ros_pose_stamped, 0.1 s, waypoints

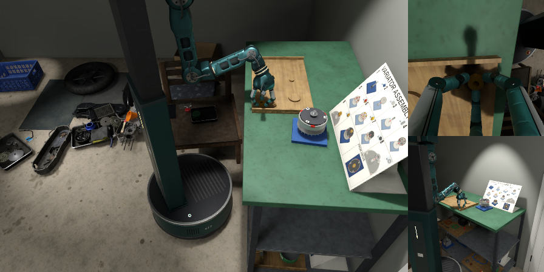R 364 -161 27, 0 0 -100, -45 89 0, 30, tips 0 -23 153, 20 11 153, -21 12 153. Base. Camera -290 -1075 964, 25 65 -72, 91 -42 -6
pose: {position: {x: 0.3641, y: -0.1612, z: 0.0270}, orientation: {x: 0.230, y: -0.973, z: 0.000, w: 0.001}}
gripper: {position: 0.0295}
thumb: {thumb_x: 0.0000, thumb_y: -0.0228, thumb_z: 0.1526}
index: {index_x: 0.0197, index_y: 0.0114, index_z: 0.1526}
middle: {middle_x: -0.0205, middle_y: 0.0118, middle_z: 0.1528}
base: {forward: 0.0000, left: 0.0000, turn_left: 0.000}

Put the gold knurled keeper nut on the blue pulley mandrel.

pose: {position: {x: 0.3644, y: -0.1612, z: 0.0272}, orientation: {x: 0.236, y: -0.972, z: 0.001, w: 0.002}}
gripper: {position: 0.0129}
thumb: {thumb_x: 0.0000, thumb_y: -0.0146, thumb_z: 0.1488}
index: {index_x: 0.0086, index_y: 0.0053, index_z: 0.1478}
middle: {middle_x: -0.0120, middle_y: 0.0071, middle_z: 0.1479}
base: {forward: 0.0000, left: 0.0000, turn_left: 0.001}
